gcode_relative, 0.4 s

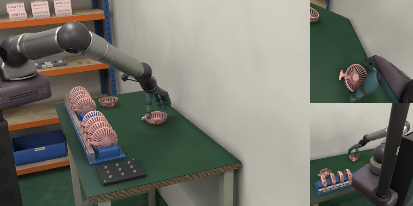R 534 -226 831, 1 2 -100, 92 39 1, 96, tips 15 -12 123, 22 105 124, 4 107 125, -13 106 122, -28 105 102. Base. Camera -436 -1461 1408, 58 74 -32, 77 -63 -5

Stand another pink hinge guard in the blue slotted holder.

G91 G1 X-4.3 Y-10.3 Z26.6 A18.6 B7.0 C-22.6 S96.0
